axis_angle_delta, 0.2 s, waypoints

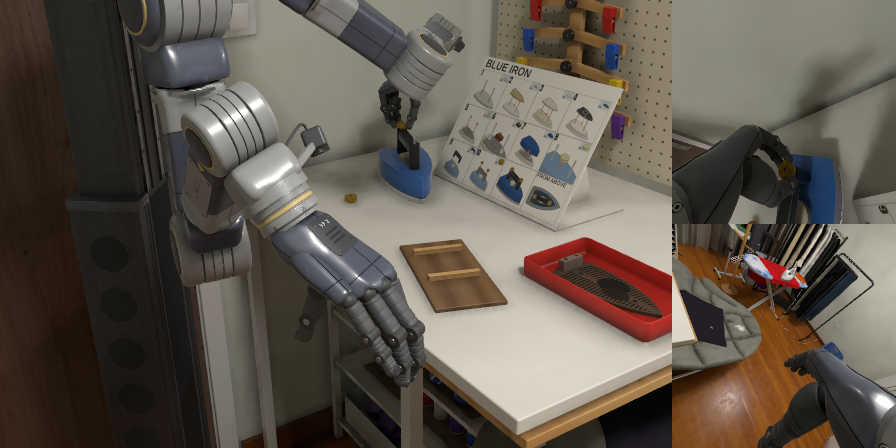R 302 -420 1040, 0 0 -100, 94 -34 0, 96, tips 15 -12 123, 21 106 124, 4 106 125, -13 107 122, -28 104 102. L 264 635 948, 1 -1 -100, 82 -57 1, 18, tips 16 -30 124, 23 -63 126, 6 -63 125, -10 -40 61, -21 -40 55. Base. Camera 394 -1030 1441, -16 90 -41, 99 16 -4

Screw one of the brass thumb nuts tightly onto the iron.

right position: 0.0 0.0 0.0
left position: 0.0 -0.1 -0.1; rotation: 0.00 0.00 -1.00 25.0; gripper: 0.3; thumb: 0.1 -2.0 -0.7; index: -0.1 1.1 -0.3; middle: 0.0 1.0 -0.4; ring: 0.0 0.0 -0.3; little: 0.0 -0.1 -0.2
